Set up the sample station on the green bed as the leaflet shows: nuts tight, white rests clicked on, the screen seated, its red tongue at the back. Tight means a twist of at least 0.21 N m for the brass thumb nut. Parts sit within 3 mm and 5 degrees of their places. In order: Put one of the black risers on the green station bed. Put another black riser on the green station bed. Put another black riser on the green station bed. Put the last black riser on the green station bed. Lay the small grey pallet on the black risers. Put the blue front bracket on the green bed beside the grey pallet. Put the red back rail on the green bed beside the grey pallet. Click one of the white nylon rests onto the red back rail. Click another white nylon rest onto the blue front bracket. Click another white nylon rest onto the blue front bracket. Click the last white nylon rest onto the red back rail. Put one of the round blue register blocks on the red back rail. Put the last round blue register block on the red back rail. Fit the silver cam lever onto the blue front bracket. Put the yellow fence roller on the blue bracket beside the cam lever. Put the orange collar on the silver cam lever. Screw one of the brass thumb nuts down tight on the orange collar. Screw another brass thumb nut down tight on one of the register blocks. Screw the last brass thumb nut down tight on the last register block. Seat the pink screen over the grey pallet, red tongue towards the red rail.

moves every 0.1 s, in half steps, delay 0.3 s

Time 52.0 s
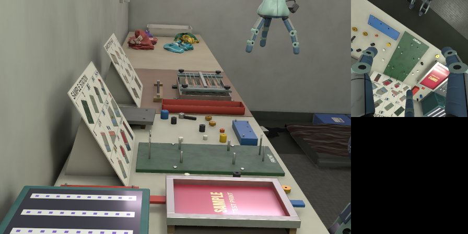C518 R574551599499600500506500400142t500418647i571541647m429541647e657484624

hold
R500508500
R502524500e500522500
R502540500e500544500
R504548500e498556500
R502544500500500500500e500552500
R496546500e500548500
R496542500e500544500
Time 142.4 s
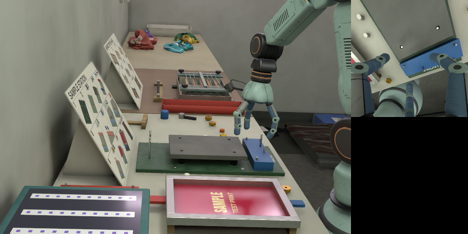C518 R560611575491599493577512562095t500445646i548528647m452528647e599499517

R419508422496412502500
R419508422496414502500
R421508422496414500500
R421508422496414500500
R419508422496414500500
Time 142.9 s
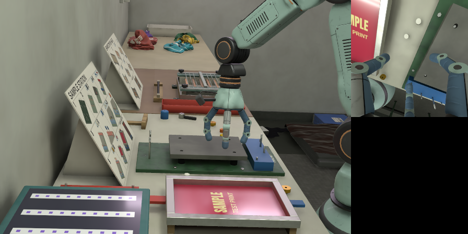C518 R539613555500599487506513599095t500445646i548528647m452528647e594501519

R417508424496412500500
R417508424496410500500
R420510428496412500500
R420510432498410500500
R419510436498410500500
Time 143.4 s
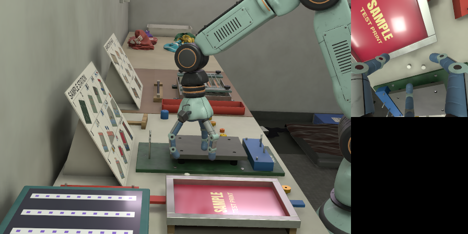C518 R517614534511599490432515572095t500445646i548528647m452528647e580506519

R419510440498410500500
R422510446498410500500
R423510454498412500500
R423510460498412500500
R426512470498412500500
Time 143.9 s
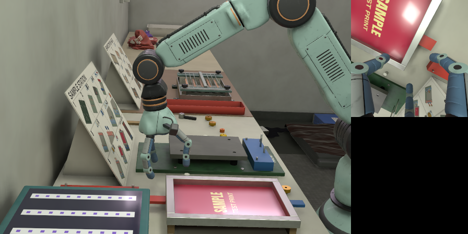C518 R495616517517599501401517496095t500445646i548528647m452528647e562516514

R425512478498410500500
R426514490500410502500
R427516498500410502500
R436520507500418502500
R445522514500430502500
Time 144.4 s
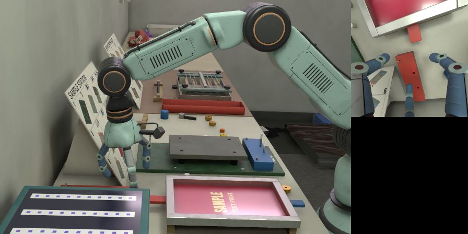C518 R475619507512598513437517424095t500445646i548528647m452528647e549529507

R463524514500452502500
R483526508500478502500
R496518502
hold
R500500502500500500500
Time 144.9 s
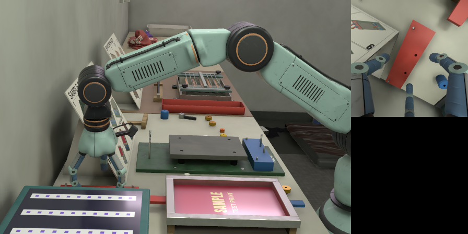C518 R458624509501598518500518402095t500445646i548528647m452528647e541539506

hold
hold
R500502498
R498510498
R496520498
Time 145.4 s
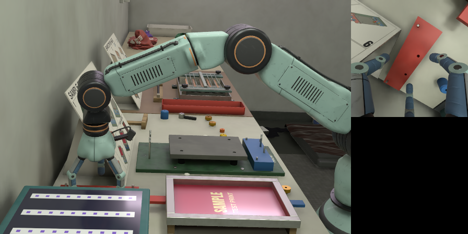C518 R458627509500598518503518402095t500445646i548528647m452528647e540540506

R498532498
R500538500t500506500i496497500m504498500
R500530500
R500516500i496497500m504497500
R500508500t500505500i495498500m504497500
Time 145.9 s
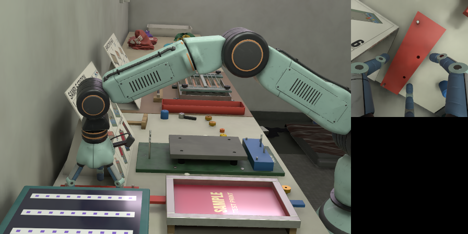C518 R457632509500598518503518402095t500445646i548528647m452528647e539542506

Rt500499500i495498500m504497500
Rt500499500i495498500m504498500
Ri496497500m504498500
Ri496497500m504498500
Ri496497500m504498500
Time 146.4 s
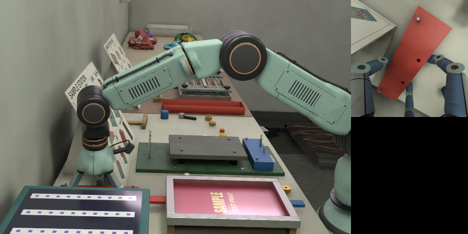C518 R457635509500598518503518402082t500449646i542524647m457524647e538544506

Ri496498500m504498500
Ri496497500m504497500
Ri496497500m504497500
Ri496497500m504497500
Ri500499500m504497500
Ri501500500m505497500
Rm501499500
Rt500511499i487492496m512492496
Rt500522497i474485491m524485491
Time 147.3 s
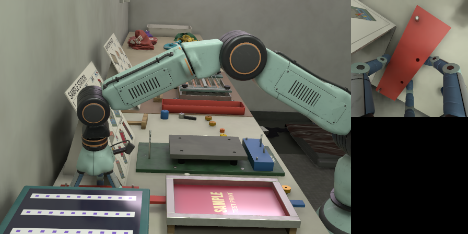C518 R457635509500598518503518402073t500448646i536521647m465521647e538544506

Rt500530494i466480484m532480484
Ri473481487
Rt500532492i479480488m521480487
Ri487481491m513481491
Rm511482492
R500500500500498500500
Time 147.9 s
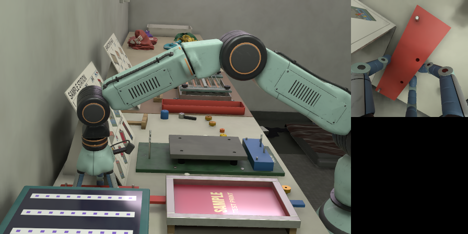C518 R457635509500598517503517402048t500450646i513519641m486519641e538544506

hold
hold
R500474500
R504448498502502500500
R533436484500508502500
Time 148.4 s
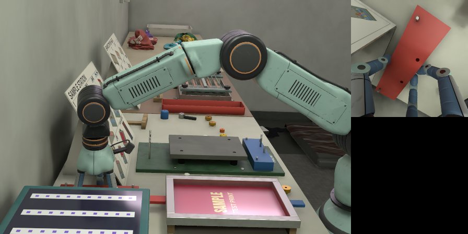C518 R457635509500599517504517402045t500450646i510518641m490518640e538544506

R565442471500514500500
R587454466502518500500
R597468467502522500500
R602474473500528498500
R601474481500532498500
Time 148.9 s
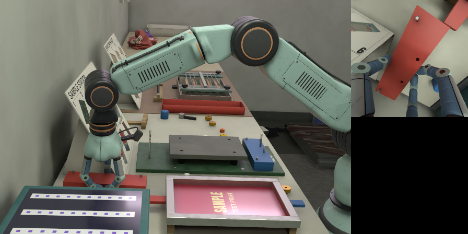C518 R464624506500599517498517401045t500450646i510518641m490518641e545534505

R589476501500536498500
R572478518500538498500
R556478536500538498500
R538480550500538498500
R519482566500538498500
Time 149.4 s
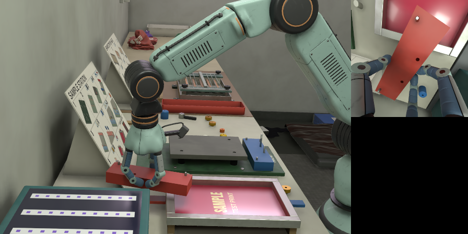C518 R490618500504599517472517405045t500450646i510518641m490518641e563516505

R507484580502538498500
R494484591502538500500
R484486596502536500500
R477486601500536500500
R473488602500534500500
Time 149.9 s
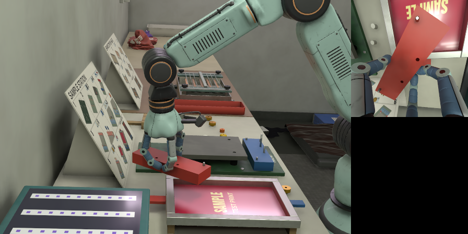C518 R499614513510599513444517419045t500450646i510518641m490518641e569511511

R471488604502534500500
R469490606502534500500
R469490604502534500500
R471490602502534500500
R473490603502534500500
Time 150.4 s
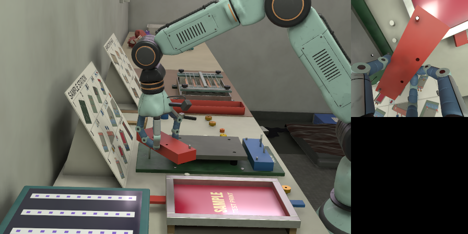C518 R493610543514599509418516445045t500450646i510518641m490518641e563516521

R479490603500536500500
R486490596500536500500
R495494583502534500500
R502504560502528500500
R506516536502518500500
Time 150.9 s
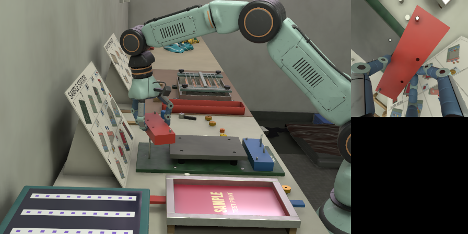C518 R487608568516599504406517472045t500450646i510518641m490518641e553528535

R506524517502508500500
R503522506
R500512500
R500504498500500500500
hold
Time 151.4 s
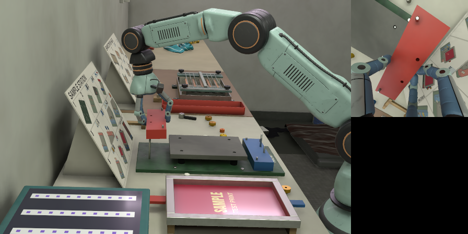C518 R486610586517599500402517497045t500450646i510518641m490518641e550535544

hold
hold
R500498500500500502500
R498504498498500504500
R498506498499502506500
R498508500
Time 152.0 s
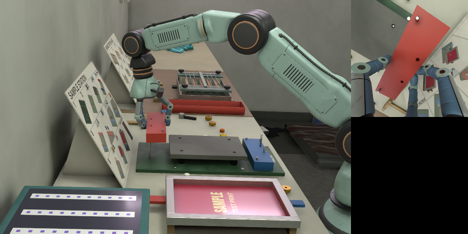C518 R486612586517599500401517497045t500450646i510518641m490518641e550535544

R498508500
R500508498
R500508498
R500504500
R500502500
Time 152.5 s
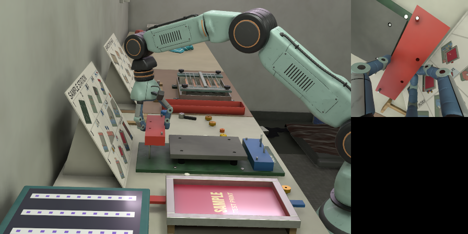C518 R486615586513599499401513497045t500450646i510518641m490518641e551534544

hold
hold
R500500500
R500516500
R500534500
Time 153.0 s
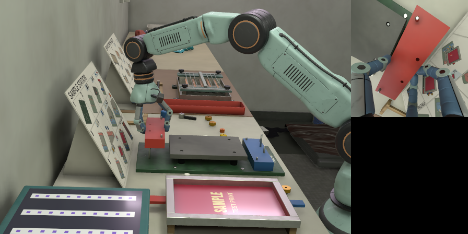C518 R486616585513599499401513497044t500450646i510518641m490518641e551535544

R500544500
R500544500
R500544500
R500542500t500525496i490490494m509490494
R500530500t500508499i498495498m502495498
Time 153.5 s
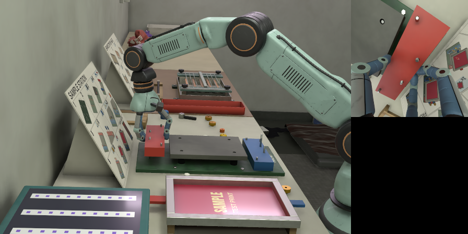C518 R486624586513599499401513497044t500450646i509518641m491518641e549537545

R498514500500500502500t500499500i501500500m499500500
Rt500496500i505501501m496501501
Rt500495500i506503501m494503501
Rt500489500i530511505m470511505
Rt500489500i531508505m469508505
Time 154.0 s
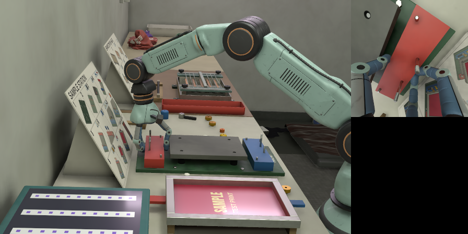C518 R485632586513599499401513497045t500449646i508518640m492518640e548540546

R502500500t500494500i526505504m474505504
Rt500496500i513500501m487500501
Rt500496500i506499501m494499501
Rt500495500
hold
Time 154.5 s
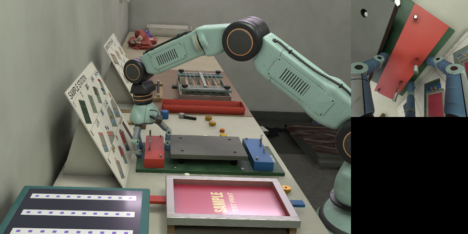C518 R485633586513599499401513497087t500441647i540526646m460527646e547540546

Rt500494499
Rt500493499
Rt500505500i499499500m501499500
Rt500506500
Rt500506500
Rt500505500
Rt500504500
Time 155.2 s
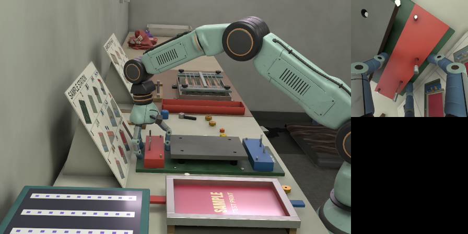C518 R485633586513599499401513497089t500443647i544525647m456525647e547540546

Ri494496499m506496499
Rt500509499i487492498m513492498
Rt500514498i481489496m519489496
Rt500502500i504503501m496503501
Rt500502500i511505501m489505501
Ri515506501m485506501
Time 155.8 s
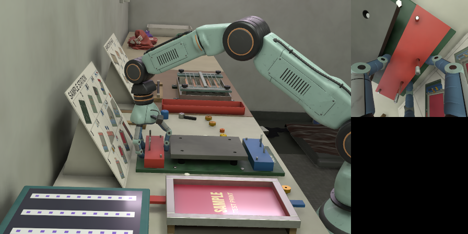C518 R486633586513599499401513497073t500449647i536520646m464521646e548540546

Rt500503500i507503500m492503500
Rt500504500i501501500m499501500
R498498498m502499500
R496494498
R494488501t500505500
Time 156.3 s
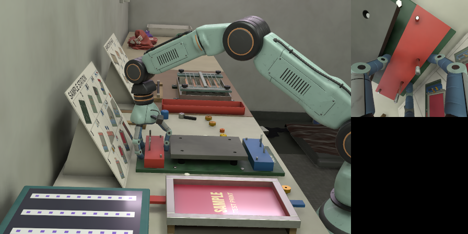C518 R486633586513599499401513497086t500449647i544525646m455526646e548539546

R492484501
R492476499t500507499
R490468499
R492472499
Rt500498500
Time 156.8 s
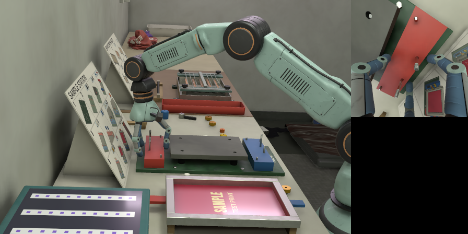C518 R485631586513599499401513497085t500448647i543525647m457525646e548539545

hold
Rt500497500
R500500500
R502490504
R505472508
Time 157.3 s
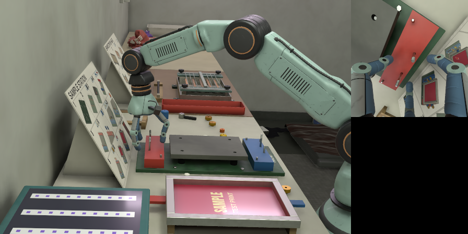C518 R484626585513599499401513497081t500453646i543525647m457525646e548539545

R512458521500504502500
R524456536500510502500
R534460551500514504500t500512500i490494500m510494500
R539470560501516506500
R541482562501516506500t500512500i490494500m510494500
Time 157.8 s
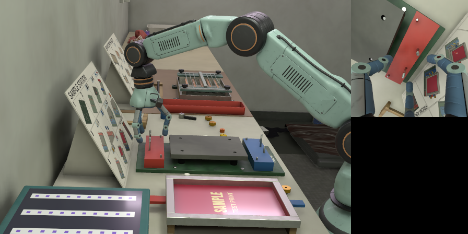C518 R486619589512599499401512500082t500451646i543525647m457525646e550537546

R541490564500518504500t500511500i490494500m510494500
R543496566500518504500t500511500i489494500m510494500
R543504564503518506500t500511500i489494500m510494500
R543510562503516506500t500510500i489494500m510494500
R543518562503516506500t500503499i495497498m505497498
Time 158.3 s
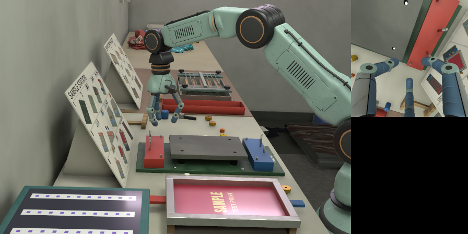C518 R496613605507600498401507515052t500467646i531518647m470517647e557532552

R539530560502516504500t500511496i485491494m515492494
R534540553502516504500t500502500i496498499m503498499
R527546541502512504500t500510497i487493495m512493495
R519548526502506502500t500497502i504502503m496502503
R509542511t500504499i495497498m505497499
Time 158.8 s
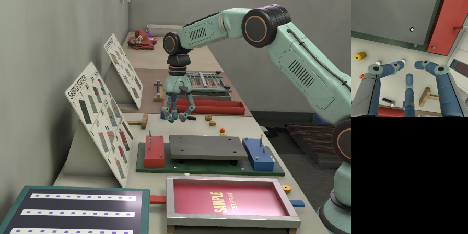C518 R507617620502600499404502529026t500478645i518511645m482510645e562533559

R502532504t500495503i507504504m494504504
R500518500
hold
hold
hold
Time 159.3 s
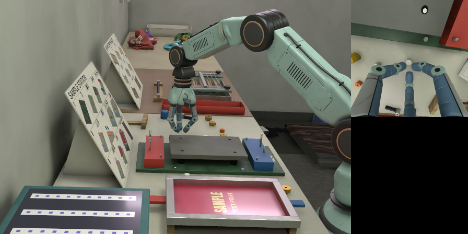C518 R511629626501600500406501534016t500482646i513508645m486508645e562536564

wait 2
R502514502500502500500
R502528504
R502532502
R502526500t500506500i495497500m504497500
R500516500
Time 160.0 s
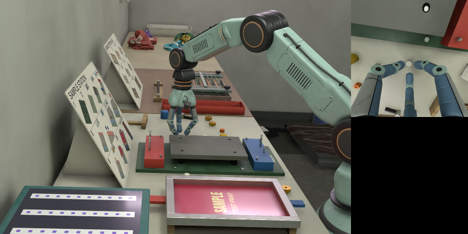C518 R511631627501600500406501535024t500480647i517510647m483510647e562537564

R500510500t500506500m504497500
Rt500506500i495497500m505497500
Rt500506500i495497500
Rt500504498i494497497m505497497
Rt500511493i485491490m514492491
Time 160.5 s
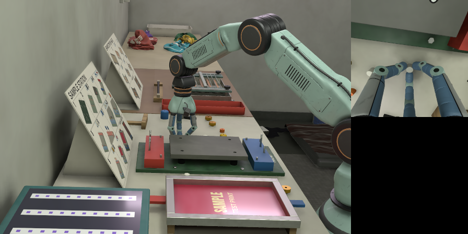C518 R511636627501600500406501535015t500485647i513508647m486508647e561539565

Rt500517489i478487483m522487484
Rt500519488i477486482m523487483
Rt500518489i478486483m523488484
Ri478487484
R498496500
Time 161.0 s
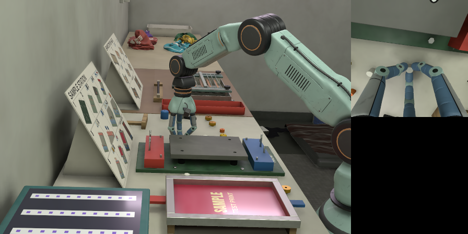C518 R511637627501600500406501535010t500488646i511507646m488506646e561539565

R495476494500504502500
R489456487500510500500
R477450472500520500500
R463456460500530500500
R459464454500534500500
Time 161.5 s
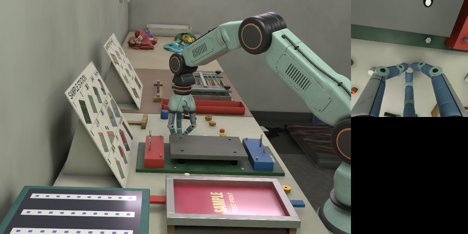C518 R510633626500600500407500537009t500488646i511506646m488506646e561538565

R459470454500534500500
R459476454500534500500
R461480456500534500500
R466486461500530500500
R472492467498524500500
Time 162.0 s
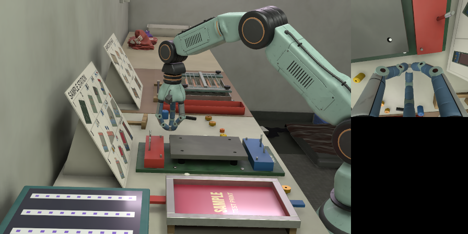C518 R501623615500600500421500562009t500488646i511506646m488506646e560534558

R484504482498514500500
R496516496t500517490m523490484
R500514500
R500506500
hold
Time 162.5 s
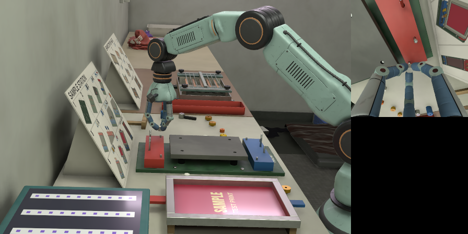C518 R494621607500600500436500577009t500488646i511506646m488506646e557533553

hold
hold
R502502500
R502508500
R502510500
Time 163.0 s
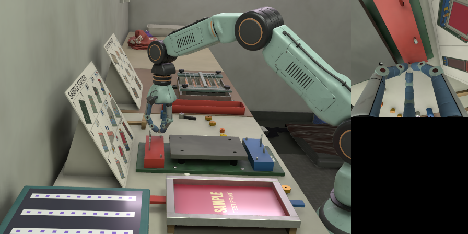C518 R494622607500600500436500577009t500488646i511506646m488506645e557534554

R502512500
R502512500
R500512500
R500512500m522489486
R500510500
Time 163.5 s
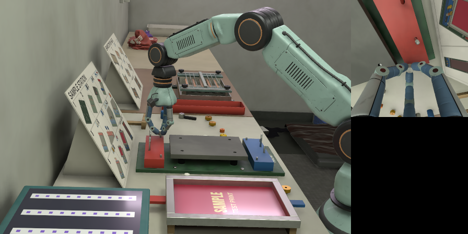C518 R494625607500600500436500577009t500488646i511506646m489506645e556534554

R500510500
hold
R500500500
hold
hold
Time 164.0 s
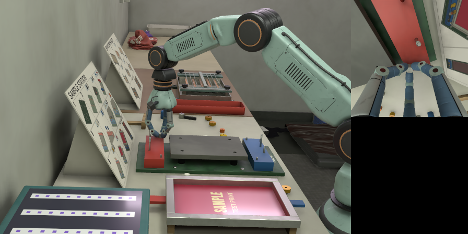C518 R494627607500600500436500577009t500488646i512506646m489506645e556535554

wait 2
Ri476489484
Rt500514493i480491488m518492490
Rt500505497i492496496m507497497
Rt500499500i501500500m499500500
Rt500497500i503501500m498501500
Rt500496500i504502500m496502500
Rt500494500i505503500m495504501
Rm494504501
Rm498502501
